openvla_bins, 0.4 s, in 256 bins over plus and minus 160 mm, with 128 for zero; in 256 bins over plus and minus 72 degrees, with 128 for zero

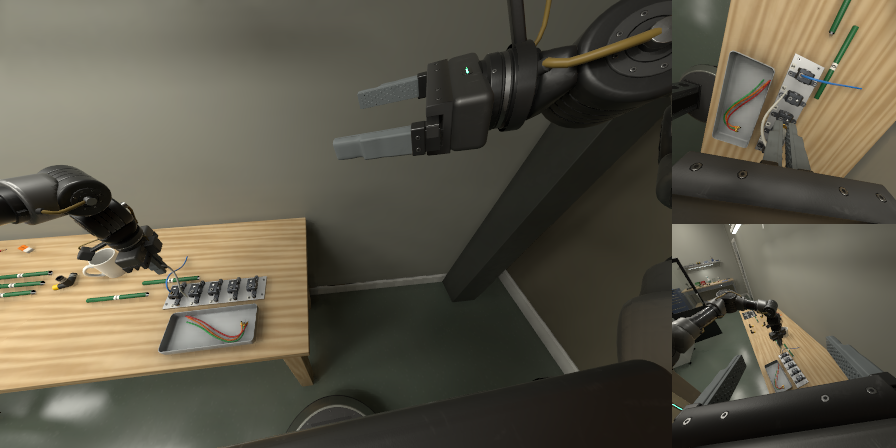R 27 -121 260, -92 0 40, 26 -75 61, 110. L -499 126 639, 2 67 74, -29 -70 65, 6. Base. Head -9 47. Camera 1631, 0 -69 -73

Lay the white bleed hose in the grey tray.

128 128 128 128 128 128 255 133 150 108 151 190 182 0 128 128 128 128 128
